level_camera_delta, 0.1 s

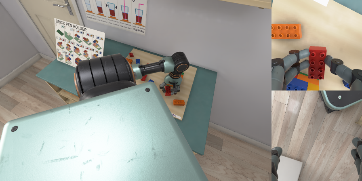R 296 844 -321, 0 100 0, 2 0 100, 126, tips 0 -75 146, 12 74 147, -12 74 147. L 198 630 427, 0 100 0, -99 0 10, 25, tips 0 22 144, 12 -20 146, -12 -20 146. Base. Head 71 55. Camera 1498, 0 82 57, 100 0 0

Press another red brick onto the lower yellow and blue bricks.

R500500500i500500500m500500500 L516473532500471500485t500469485i500525489m500524489 B500500500
